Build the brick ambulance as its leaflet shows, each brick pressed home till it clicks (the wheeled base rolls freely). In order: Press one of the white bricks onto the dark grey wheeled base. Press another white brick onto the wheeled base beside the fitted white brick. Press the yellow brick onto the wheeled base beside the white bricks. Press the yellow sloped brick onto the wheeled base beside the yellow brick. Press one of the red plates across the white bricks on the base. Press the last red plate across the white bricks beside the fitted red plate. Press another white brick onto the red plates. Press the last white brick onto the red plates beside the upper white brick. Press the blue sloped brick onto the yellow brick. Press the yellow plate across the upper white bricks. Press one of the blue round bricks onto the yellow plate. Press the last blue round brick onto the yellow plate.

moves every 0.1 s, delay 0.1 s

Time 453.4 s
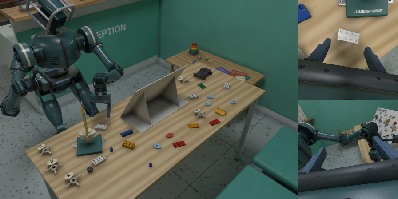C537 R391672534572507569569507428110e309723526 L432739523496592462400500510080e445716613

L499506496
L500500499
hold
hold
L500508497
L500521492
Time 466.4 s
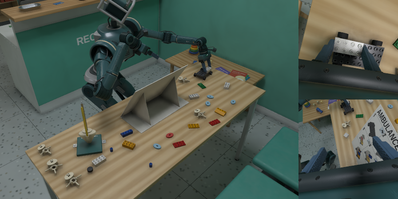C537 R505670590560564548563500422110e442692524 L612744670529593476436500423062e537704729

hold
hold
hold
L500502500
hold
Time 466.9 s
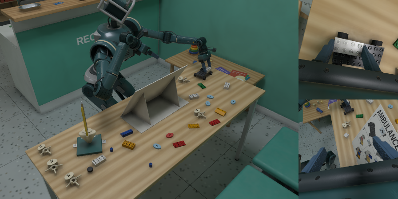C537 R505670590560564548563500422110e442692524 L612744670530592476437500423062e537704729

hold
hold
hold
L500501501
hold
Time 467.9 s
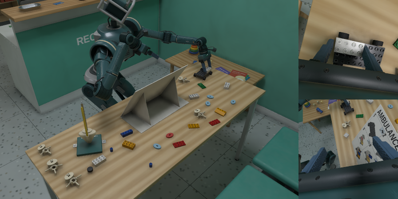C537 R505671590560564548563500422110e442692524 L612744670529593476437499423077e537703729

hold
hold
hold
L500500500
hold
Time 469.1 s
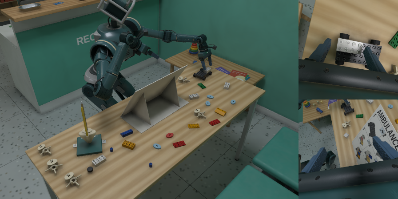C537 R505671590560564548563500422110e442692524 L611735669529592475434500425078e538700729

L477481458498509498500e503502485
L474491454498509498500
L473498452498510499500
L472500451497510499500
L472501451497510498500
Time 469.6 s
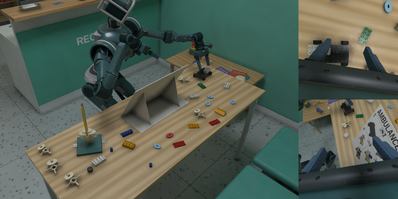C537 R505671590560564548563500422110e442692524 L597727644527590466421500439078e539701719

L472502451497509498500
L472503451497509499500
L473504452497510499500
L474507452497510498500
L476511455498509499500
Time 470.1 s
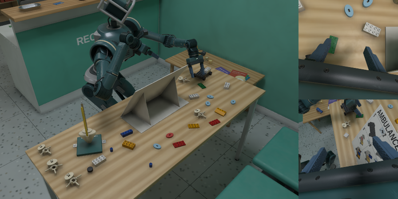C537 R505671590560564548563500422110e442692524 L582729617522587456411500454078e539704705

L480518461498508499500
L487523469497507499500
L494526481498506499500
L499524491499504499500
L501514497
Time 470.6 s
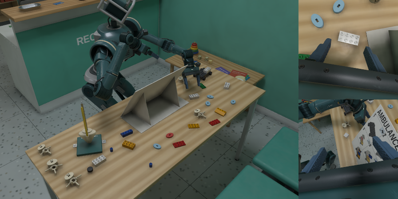C537 R505671590560564548563500422110e442692524 L574740600518585451406500467078e536708695

L501504499
hold
hold
L502511494
L504521488500500501500
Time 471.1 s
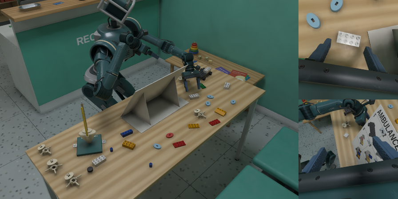C537 R505671590560564548563500422110e442692524 L575744599518585450405500467078e535709694

L503521487
L503514490499500500500
L501507495
L500502499
hold
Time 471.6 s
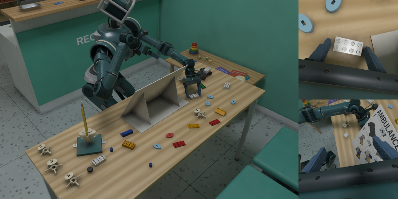C537 R505671590560564548563500422110e442692524 L576751594517585449405499468078e533711689

hold
L500500500500500500460
L500500500500500500460
L500500500500500500460
L500500500500500500460
L500500500500500500490
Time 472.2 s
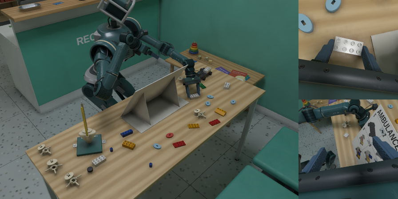C537 R505671590560564548563500422110e442692524 L576751594517585449405499467063e533711689

L500500500500500500490
L500500500500500500490
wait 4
L500485500500499500500
L501470502500497500500e504492500
L504462510500494500500e507489507
L508464521500492500500e509489516
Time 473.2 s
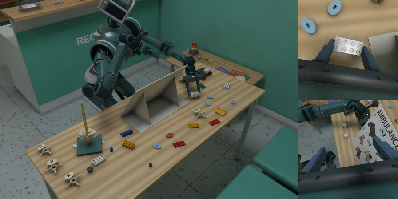C537 R505671590560564548563500422110e442692524 L576743595518585450407499464062e535708691

L512472533500492500500
L515483542500492501500
L516491547500491501500
L516496547500491500500
L516499547500492500500
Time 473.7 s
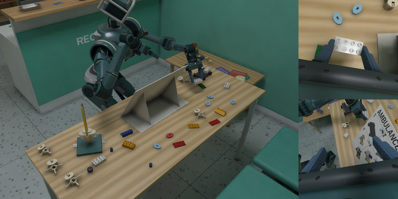C537 R505671590560564548563500422110e441692524 L584731617527585454414499449062e538706709

L517499547500492500500
L517500547500492500500
L517500548500491500500
L516500547500491500500
L516501547500492500500
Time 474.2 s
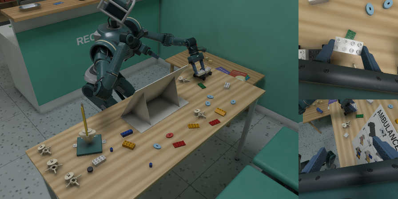C537 R505671590560564548563500422110e441692524 L593731643534584458423499436062e535707729

L517501547500492500500
L516501546500492501500
L514501541501492500500
L512503537501493500500
L509507527500495500500
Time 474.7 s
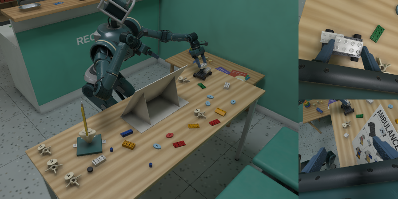C537 R505671590560564548563500422110e441692524 L601732668540584464434499425062e531705742

L506510518500497500500
L503506509
L501502503
hold
hold
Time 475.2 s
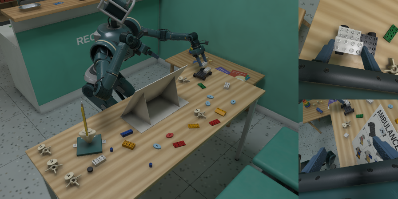C537 R505671590560564548563500422110e441692524 L603735675541585466437499422062e529706745

L501505499
L501510498500500501500
L501513498
L500513499
L501511500
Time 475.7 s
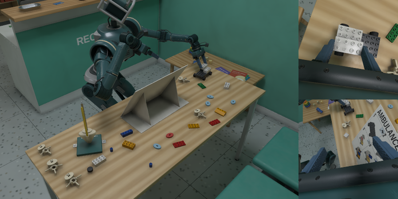C537 R505671590560564548563500422110e441692524 L604740674540585466437499422062e529708744

L502508499
L501507499
L500506500
hold
hold
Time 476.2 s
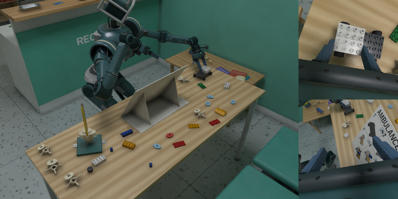C537 R505671590560564548563500422110e441692524 L604743674541585466437499422062e528709744

hold
hold
L500511500501500501500
L501518499502500502500
L500523498504500502500
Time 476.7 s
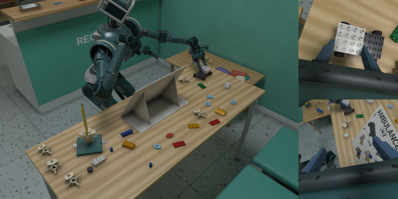C537 R505670590560564548563500422110e441692524 L604743674541585466437499422063e528709743

L500524498504500502500
L501525499504500502500
L501525499
L501525499501500504500
L501525499499500506500
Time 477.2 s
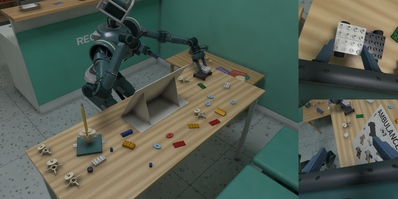C537 R504670590560564548563500422110e441692524 L604744674541585467437500422063e529709743

L501524499
hold
hold
hold
hold
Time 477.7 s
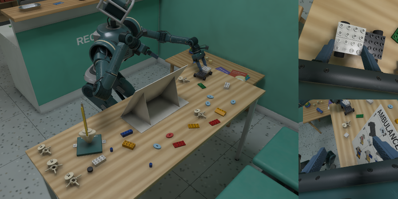C537 R504670590560564548563500422110e441692524 L605744674541585467438499422062e529709743

L499526497501501505500
L499528497503501504500
hold
hold
hold
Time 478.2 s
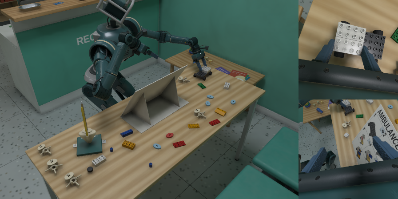C537 R504670590560564548563500422110e441692524 L604744674541585467438500422062e529709743

L500514499501501503500
L499502499500501501500
L499500499
hold
hold
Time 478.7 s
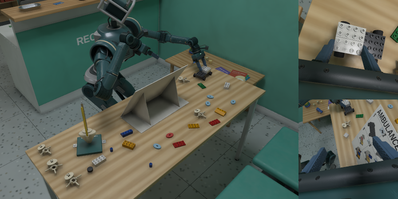C537 R505670590560564548563500422110e442692524 L604743674540585466437499422062e529709743

L500500500
L500500500500500500516
hold
hold
hold
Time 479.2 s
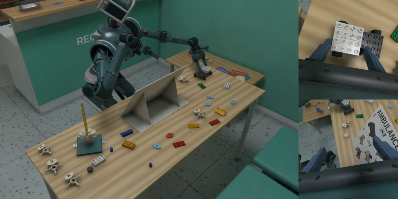C537 R505670590560564548563500422110e442692524 L604743674540585466437499422078e529709744

hold
hold
R499488496500503501470 L500489500
R498476490499507502500 L500478500
R496479478498512502500 L500475500
R493489466498516503500 L500477500
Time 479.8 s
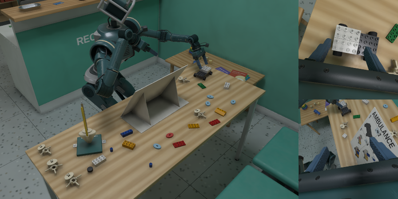C537 R504663585563566541554500416088e443686524 L604736674540585466437499422078e530706743

R491496459498517504500 L500478500
R491499458498518504500 L500482500
R491501458498518504500 L500491500
R490502458498517505500
R490501458499517505500
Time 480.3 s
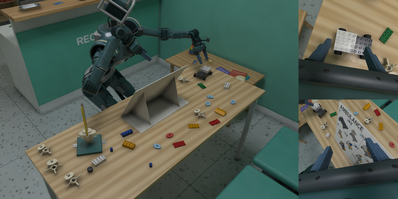C537 R499662562567572516523501403080e425681523 L604728674540585466437499422078e531703743

R490501458499518505500
R489501459499518505500
R489501458499518505500
R489501458500518505500e477487507
R489502458500518504500e484490504
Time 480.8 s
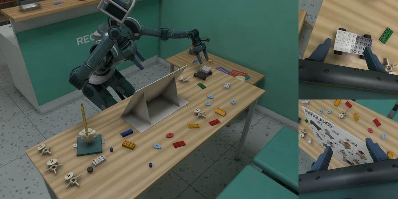C537 R494663538561579494489501401080e410674526 L604728674540585466437499423078e531703743

R489502459500518504500e493497502
R488501459501518504500e502501499
R488501460502517505500e509504497
R488501460502518505500e515508495 Le500503498
R489501461501517504500e519510495
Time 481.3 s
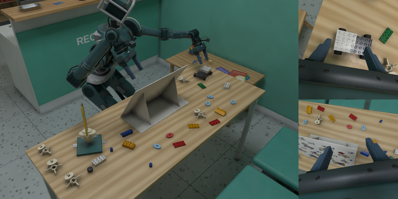C537 R487663515549584477456501410080e412674525 L604728674540585466437499422078e531704743

R490501463501516504500e516507497
R492501470501514503500e509501499
R494501478501510502500e505498500
R494501481501509502500e500494500 Le501500500
R495501481501509502500e501495501
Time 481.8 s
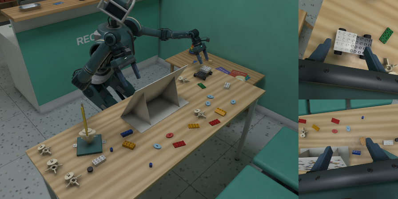C537 R483664500538587469436500423080e416675524 L604728674540585466437499422078e531704743

R492504475502512502500e503497500
R491511469503515503500e500497500 Le501500500
R491521472503517503500
R492530481503517503500
R495538490503518503500
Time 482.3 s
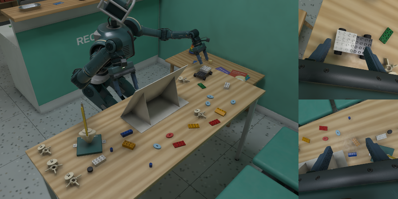C537 R478673486524591465417501444080e414674525 L604728674540585466437499422078e531704743

R497539496504518503500
R497540500504517502500e490505502
R497540500504517502500e491505502
R498539500504517501500e493503502
R499540501504518501500e494501501
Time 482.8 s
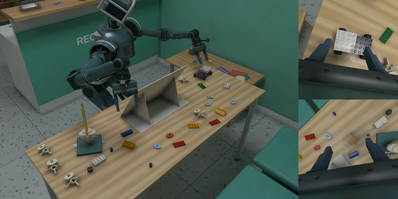C537 R477695485509594467403500475080e409676526 L604728674540585466437499422078e531704743

R498540501505518501500e497501501
R498540500505517500500e499501499
R498540500505517500500e500502499
R498540501505518500500e502502498
R499540501504518500500
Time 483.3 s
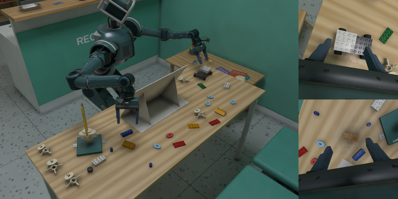C537 R476718485497597475400500510080e408677526 L604728674540585466437499422078e531704743

R499540501504517499500
R499537501504516499500
R500533501504514499500
R500528501503511499500
R499525501502508499500
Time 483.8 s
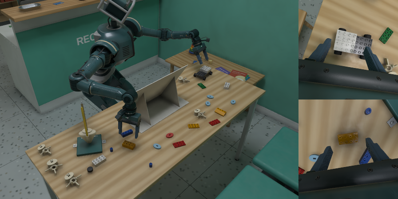C537 R476737486493598483407499538080e411678525 L604728674540585466437499422078e531704743

R500517500501504499500
R500507500
hold
hold
R500502500
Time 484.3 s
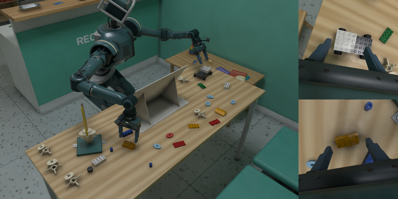C537 R476742486493599485409500541080e412679525 L604728674540585466437499422078e531704743

R500512498
R501521497499501500500
R501521497
R500516498
R500509499
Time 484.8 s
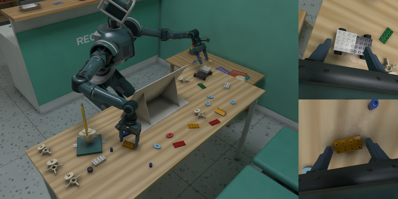C537 R476751485493598484409500542080e413680525 L604728674540585466437499422078e531704743

hold
hold
R500500500
R500500500500500500460
R500500500500500500460
R500500500500500500460
